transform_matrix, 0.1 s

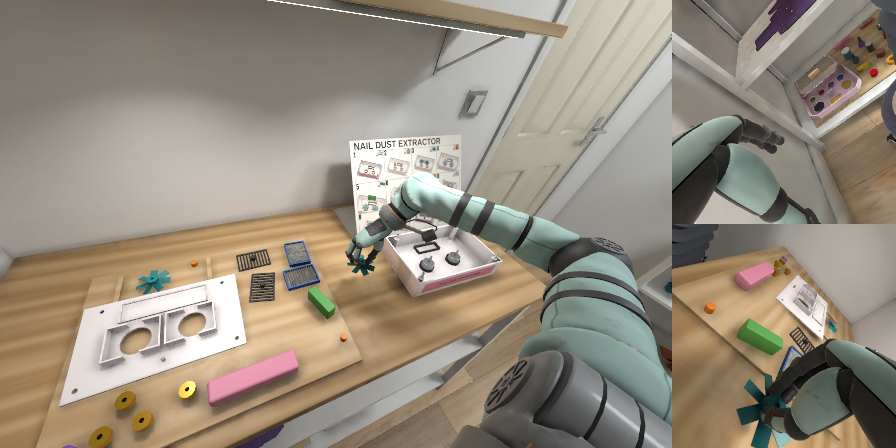R 419 -386 883, 1 1 -100, 31 95 2, 12, tips 13 25 104, 18 48 105, 3 51 105. L 70 331 469, 0 0 -100, -100 0 0, 81, tips 13 10 103, 18 -89 104, 3 -89 105. Base. Head -37 31. Camera 161 -55 1325, 58 -51 -63, -59 -80 11
right matrix: -0.950 0.312 0.006 0.419 0.312 0.950 0.014 -0.386 -0.001 0.015 -1.000 0.883; gripper: 0.012; thumb: 0.013 0.025 0.104; index: 0.018 0.048 0.105; middle: 0.003 0.051 0.105
left matrix: -0.001 -1.000 -0.003 0.070 -1.000 0.001 0.003 0.331 -0.003 0.003 -1.000 0.469; gripper: 0.081; thumb: 0.013 0.010 0.103; index: 0.018 -0.089 0.104; middle: 0.003 -0.089 0.105
base: 0.000 0.000 0.000
head: -0.645 0.542

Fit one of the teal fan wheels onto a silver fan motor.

right matrix: -0.887 0.462 0.001 0.404 0.462 0.887 0.006 -0.431 0.002 0.006 -1.000 0.886; gripper: 0.000; thumb: 0.014 0.044 0.097; index: 0.017 0.038 0.101; middle: 0.004 0.044 0.102
left matrix: 0.000 -1.000 -0.003 0.070 -1.000 0.000 0.002 0.331 -0.002 0.003 -1.000 0.469
head: -0.644 0.542
